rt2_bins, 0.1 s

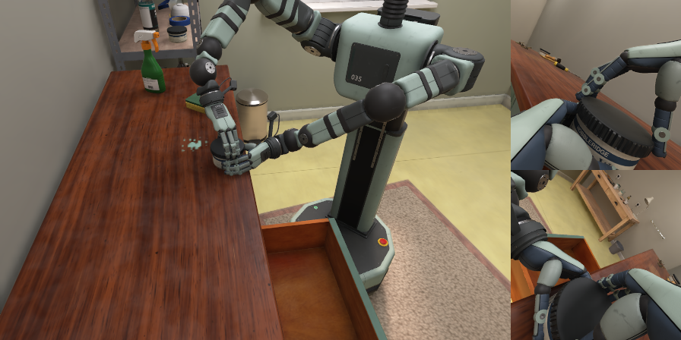R 553 -202 1020, 1 3 -100, 39 92 4, 81, tips 11 -12 103, 18 91 104, 3 89 105, -11 86 103. L 554 -202 985, 52 -84 -14, -85 -51 -12, 78, tips 13 3 105, 17 -90 104, 4 -85 105, -9 -94 99. Camera 1081 308 1550, -60 -47 -65, -62 79 0

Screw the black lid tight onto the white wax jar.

0 128 128 127 127 128 91 20 128 128 128 128 128 128 128 128 128 128 129 128 128 128 128 128 128 128 57 128 128 128 128 128 128 128 128 128 128 128 128
